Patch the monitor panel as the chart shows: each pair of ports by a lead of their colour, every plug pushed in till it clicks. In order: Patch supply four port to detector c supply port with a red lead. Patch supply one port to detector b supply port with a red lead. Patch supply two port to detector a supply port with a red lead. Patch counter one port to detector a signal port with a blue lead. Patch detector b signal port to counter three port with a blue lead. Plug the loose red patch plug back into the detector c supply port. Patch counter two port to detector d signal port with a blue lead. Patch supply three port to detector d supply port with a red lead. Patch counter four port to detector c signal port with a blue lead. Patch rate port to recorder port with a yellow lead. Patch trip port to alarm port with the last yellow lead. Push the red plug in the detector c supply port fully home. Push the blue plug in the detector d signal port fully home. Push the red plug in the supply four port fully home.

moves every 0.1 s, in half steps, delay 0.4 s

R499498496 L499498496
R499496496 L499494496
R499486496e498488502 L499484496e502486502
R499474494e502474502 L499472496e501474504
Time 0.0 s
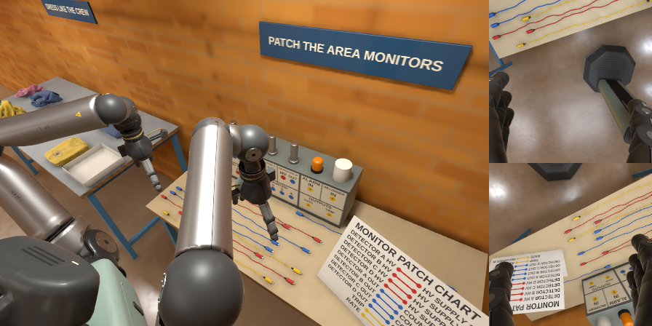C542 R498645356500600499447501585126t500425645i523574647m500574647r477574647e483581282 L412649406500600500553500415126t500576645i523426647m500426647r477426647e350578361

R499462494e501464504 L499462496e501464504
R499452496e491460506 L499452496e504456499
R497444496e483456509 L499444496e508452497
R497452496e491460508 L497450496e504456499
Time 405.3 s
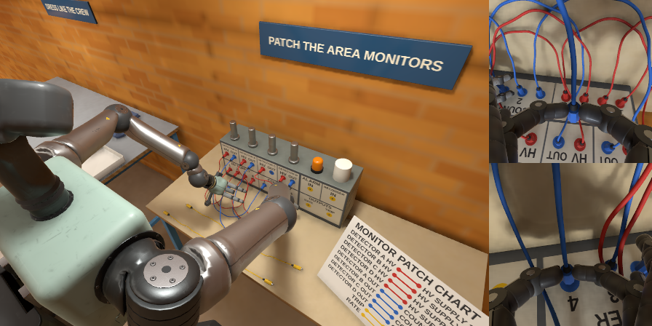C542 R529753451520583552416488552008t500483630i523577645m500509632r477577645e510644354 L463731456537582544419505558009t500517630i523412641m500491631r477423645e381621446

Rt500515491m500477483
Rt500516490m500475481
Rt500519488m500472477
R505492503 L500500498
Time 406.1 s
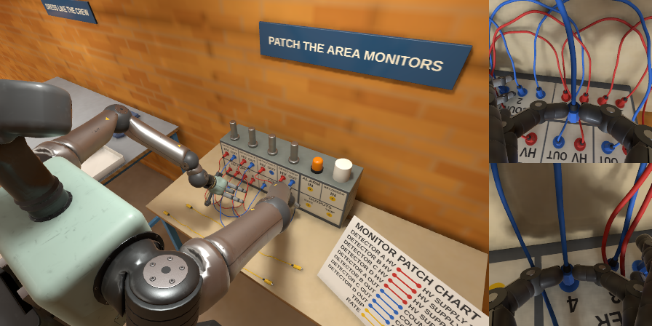C542 R530754452520583552415488552008t500483629i523577645m500509632r477577645e507646355 L463731456537582544419505558009t500517630i523412641m500491631r477423645e381621446

R500496498t500514491i500507497m500479484r500507497
R499496496t500504497i500517491m500495494r500515491
R497496496t500497499i500519489m500508498r500522485
R495496495t500496500i500515490m500510499
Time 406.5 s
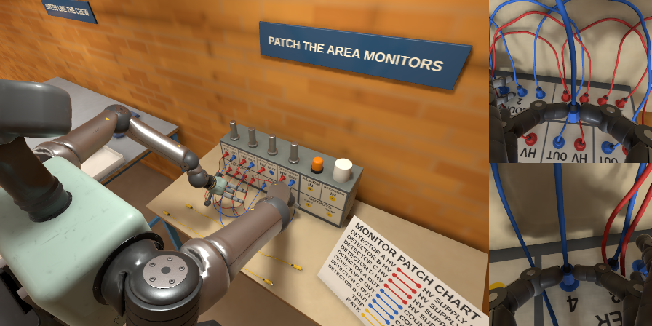C542 R530754453520583552415488552008t500483629i523577645m500509632r477577645e507646356 L463731455537582544419505558009t500517630i523412641m500491631r477423645e381621446

R492496491t500496500i500511491m500510500r500514489
R490498488498502502500i500512490m500505500r500510491
R490498488500504502500t500499500i500512489m500501500r500508493
Ri500511490
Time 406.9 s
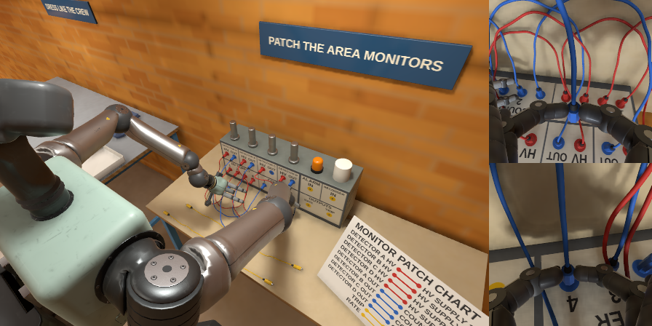C542 R530754453520583552415488552012t500483628i523592638m500512630r477595635e508646355 L463731456537582544419505558009t500517630i523412641m500491631r477423645e381621446

R493496495i500509491r500502498
Ri500508491r500499501
Rr500498502
Rr500497503
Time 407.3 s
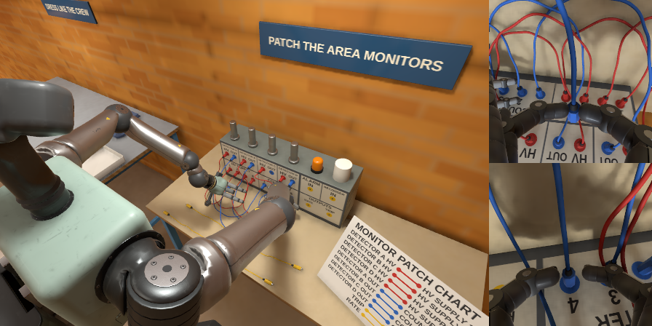C542 R528754451521583552417488554022t500480628i523601631m500519630r477607625e509645354 L463731456537582544419505558009t500517630i523412641m500491631r477423645e381621446

Rt500501500i500503497m500499500r500497503
Rt500505500i500501499m500495500r500497503
R500494498i500499500
Rm500495500r500498502
R500496498500500500500t500498500i500501499m500495500
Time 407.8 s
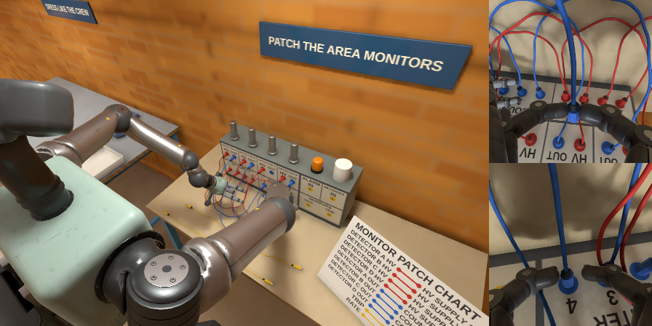C542 R528754451521583552417488554021t500480629i523603629m500519630r477606626e509645354 L463731456537582544419505558009t500517630i523412641m500491631r477423645e381621446

Rm500495500
Rm500495500
Rt500499500m500495500
Rm500495500
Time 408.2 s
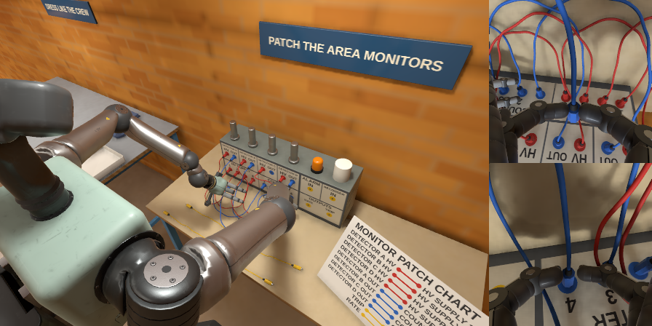C542 R528754451520583552416487553013t500483629i523600632m500514630r477603629e509645354 L463731456537582544419505558009t500517630i523412641m500491631r477423645e381621446

Rt500503499i500502498m500498499
R501496496t500506498i500500499m500496497r500496503
Rt500508497i500496503m500493495r500494505
Ri500494505r500494505
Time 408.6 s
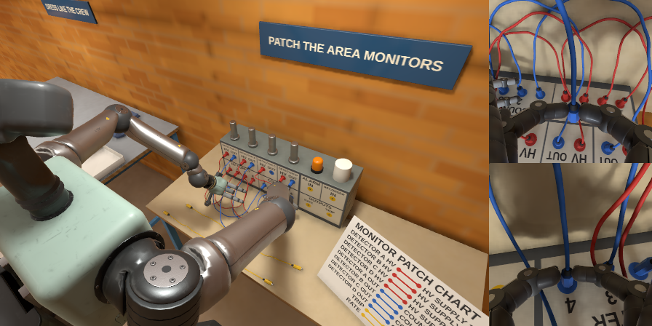C542 R528754451520583552416488553010t500481629i523600631m500508631r477602629e509645354 L463731456537582544419505558009t500517630i523412641m500491631r477423645e381621446

Ri500494504r500494505
Rt500506497i500496503r500494505
Ri500497502m500493496r500493505
Ri500495503r500493504
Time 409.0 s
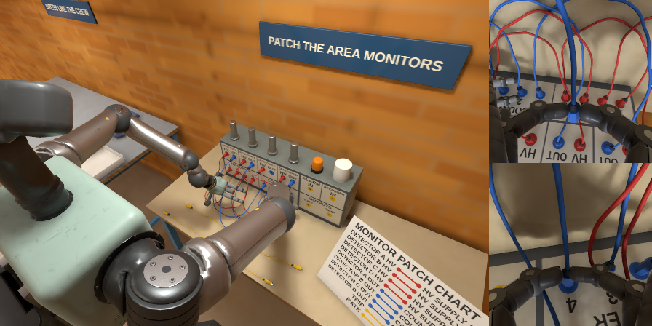C542 R528754451521583552416488553006t500483629i523596635m500507630r477598633e510645354 L463731456537582544419505558009t500517630i523412641m500491631r477423645e381621446

Ri500497502
Ri500497502m500492496r500495503
Ri500497502r500493504
Ri500498501r500493504
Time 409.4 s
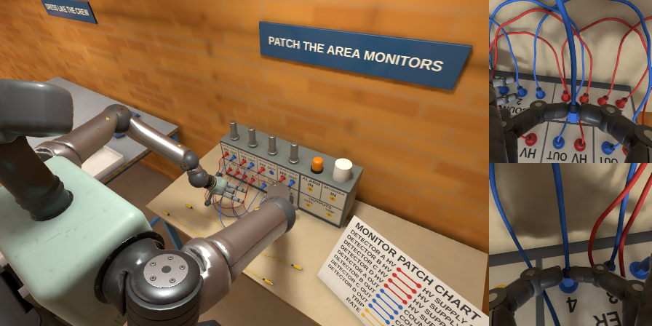C542 R528754451521583552416488554006t500484629i523591639m500507630r477591639e510645354 L463731456537582544419505558009t500517630i523412641m500491631r477423645e381621446

Rt500507497r500496502
Rt500512493i500502499m500484489r500499500
Rt500518489i500501499m500476481
Rt500520487m500473478r500499500
Ri500500499r500498501
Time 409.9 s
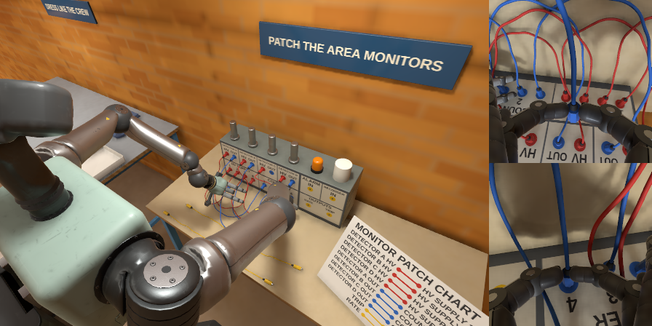C542 R528754451521583552416487554005t500484629i523586642m500507630r477582643e510645354 L463731456537582544419505558009t500517630i523412641m500491631r477423645e381621446

R500496502t500521486i500497501m500472477
R503494506i500495503r500498501
R506492509i500493503m500472476r500498501
R508492513
